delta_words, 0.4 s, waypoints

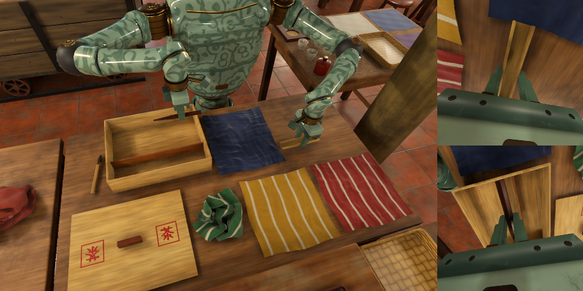R -108 619 594, 0 100 -1, 27 -1 -96, 14. L 339 776 617, 0 100 -1, -30 1 96, 31. Base. Camera 813, 2 80 60, 100 -3 0

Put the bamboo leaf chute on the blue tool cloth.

R right 0 close 4 L left 53 up 18 away 2 tipleft 1 close 5 B500500500
